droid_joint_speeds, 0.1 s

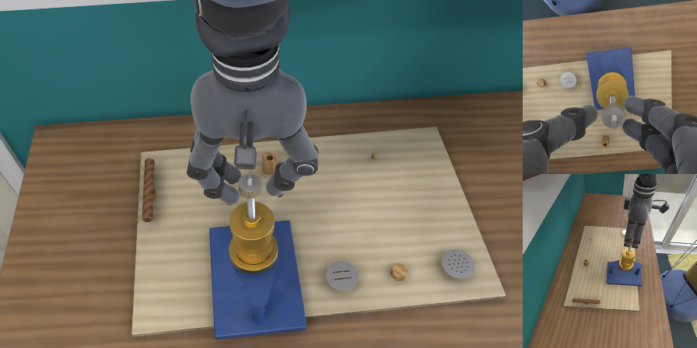R joints 131 22 -115 103 -74 34 109, 736 -55 1064, 0 -1 -100, 53 85 -1, 30, tips 0 -26 177, 15 26 178, -15 27 178. Torso joints 548. Camera 424 88 1551, 53 -26 -81, -46 -89 -1

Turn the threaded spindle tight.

[0.10, -0.04, -0.16, 0.02, 0.17, 0.05, -1.77, 0.80, 0.000, 0.000, 0.000, 0.000, 0.000, 0.000, 0.000, 0.000, 0.000, 0.007]
